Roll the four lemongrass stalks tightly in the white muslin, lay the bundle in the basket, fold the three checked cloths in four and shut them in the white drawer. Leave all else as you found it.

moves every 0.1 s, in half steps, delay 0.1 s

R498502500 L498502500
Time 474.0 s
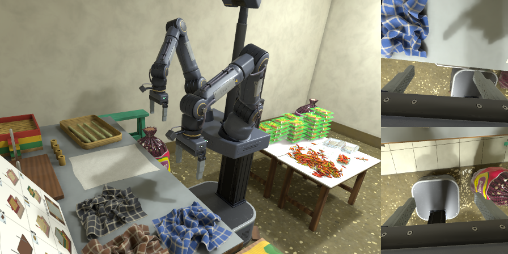C523 R465624568500600500440500580110e477520630 L506625448500600500440500580110e556533497

L496490498
R498502500 L499470492
L499446486498500502500
L498426482498500504500
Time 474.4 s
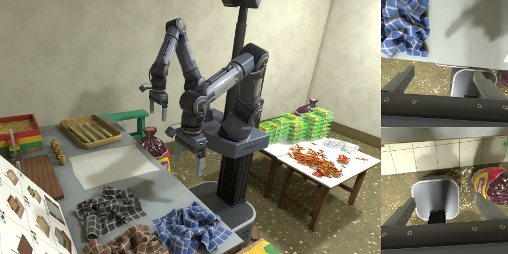C523 R465624568499600500440500580110e477520630 L506620447500600500440500580110e556533498

L496416480498500504500
L496414478498500502500
L496414478498500502500
L496416480498500502500
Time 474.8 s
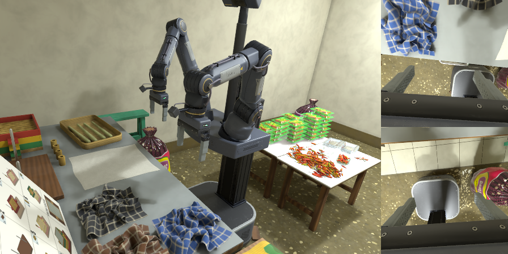C523 R465624568499600500440500580110e477520630 L506602442497600498440500580110e558531500

L498414480498500504500
L496412478498500504500
L498414478498500502500
L496414478498500502500
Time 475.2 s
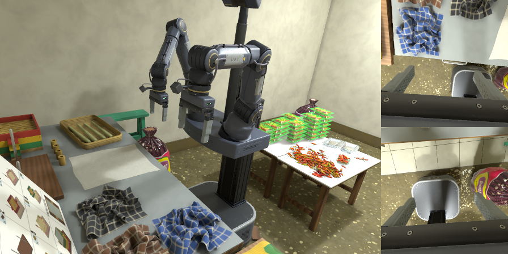C523 R465624568499600500440500580110e477520630 L506584438494600496440500580110e558530501

L496418480498500502500
L496420480496500504500
L497436484
L497454488
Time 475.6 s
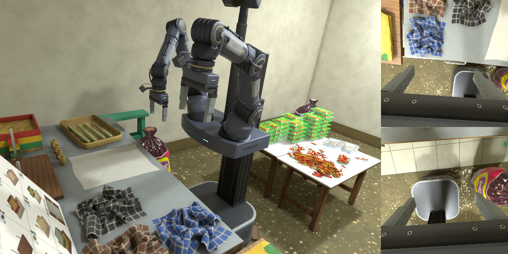C523 R465624568499600500440500580110e477520630 L506566434492599494440500580110e552534498

L497478492500500500500
L496492496
hold
hold
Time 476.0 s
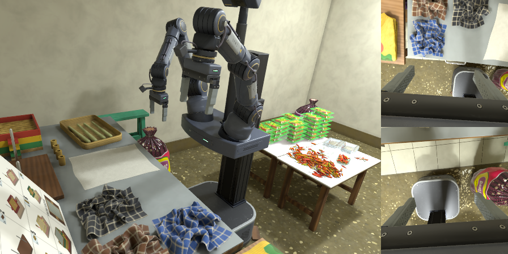C523 R465624568499600500440500580110e477520630 L507562432492599494440500580110e547538495

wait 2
L492502499
hold
L492502497
hold
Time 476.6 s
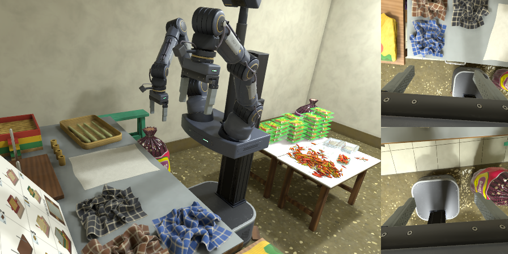C523 R465624568499600500440500580110e477520630 L506562432492599494440500580110e547539495

L496502500
hold
B504500500
B514500500
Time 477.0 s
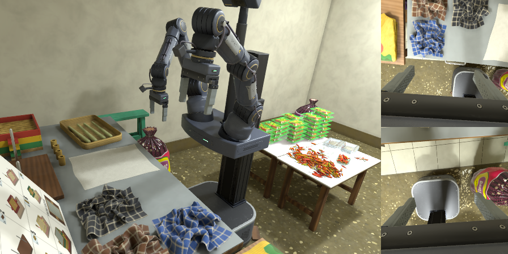C523 R465624568499600500440500580110e477520630 L506562432492599494440500580110e546539495

B529500500
R494504497 B543500499
B555499499
B560499498
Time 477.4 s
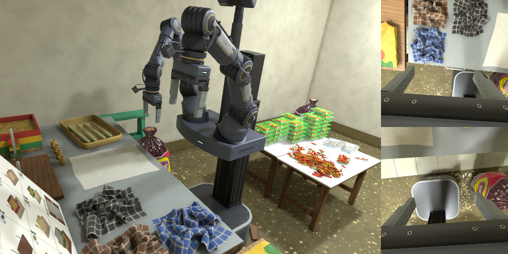C523 R455624559499600500440500580110e469520623 L496562424492599494439500579110e538539488

B562500501
B557500502
B547498499
B533498499
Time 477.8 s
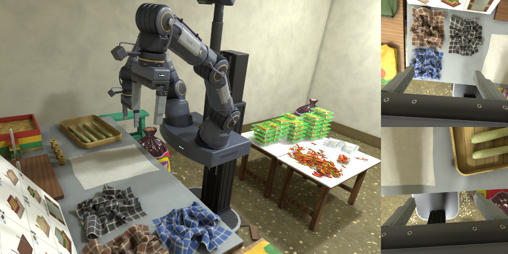C523 R433625546500600500440500580110e451519610 L473561410493600494440501580110e520537475

B519499498
hold
hold
hold
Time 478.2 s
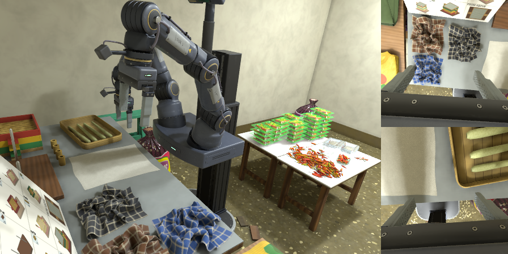C523 R428624541500600500440500580110e444519604 L468562404492600494440500580110e514537468

L502506504
L502510502
hold
hold
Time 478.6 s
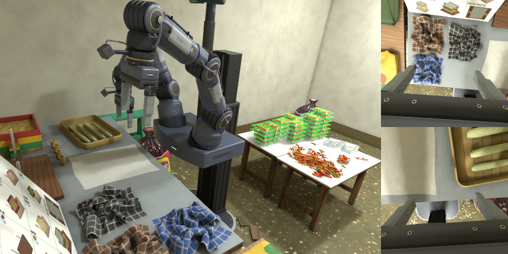C523 R428624541500600500440500580110e444519604 L469562405492599494440500580110e515536469

hold
hold
hold
R497500506500492500460
R489500509500484500460
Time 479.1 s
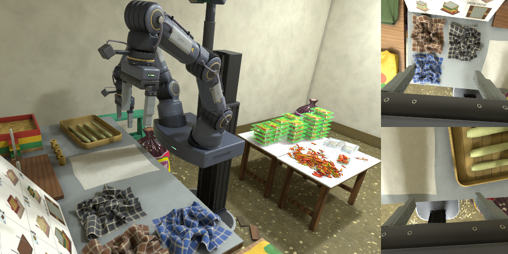C523 R429624541500600500440500580110e444519604 L469562405492599494440500580110e515536469

R481500514500474500460
R476500518500468500460
R474498520500464500460
R474498520500464502461
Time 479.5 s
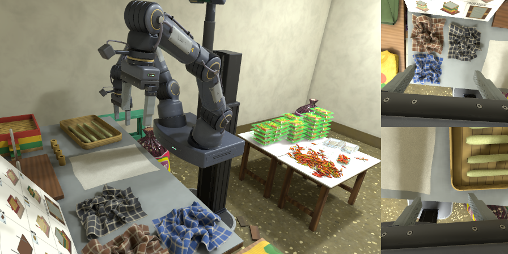C523 R424624544500600500427500569079e443519607 L469562405492599494440500580110e515536469

R474498520500464502500
R474498522500464500500
R472498520500464500500
R472500520500464500500
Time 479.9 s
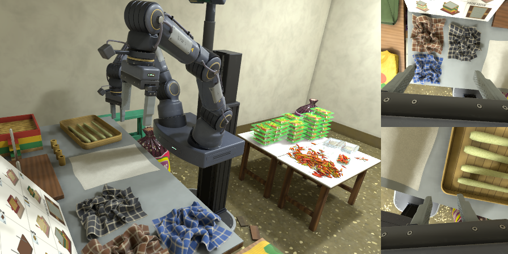C523 R418623548500600500412500548040e443520610 L469562405492599494440500580110e515536469

R474500520500466500500
R474498522502466500500
R474498522502464502500
R474498520500464502500
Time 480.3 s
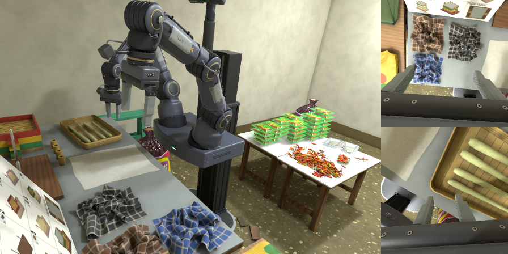C523 R412623553500600500403500524040e442520612 L469562405492599494440500580110e515536469

R474498520500464500500
R474498520500464500500
R474500520500464500500
R472498520500464502500
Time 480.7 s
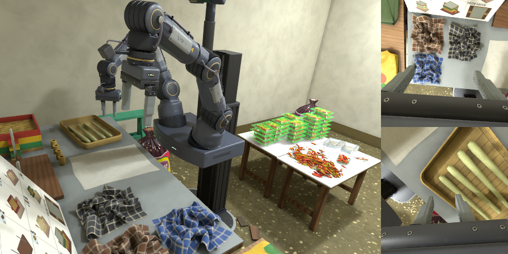C523 R406623557500600500400500498040e442521615 L469562405492599494440500580110e515536469

R474498522500464502500
R474498522500464500500
R474498520500464500500
R474500520500464500500
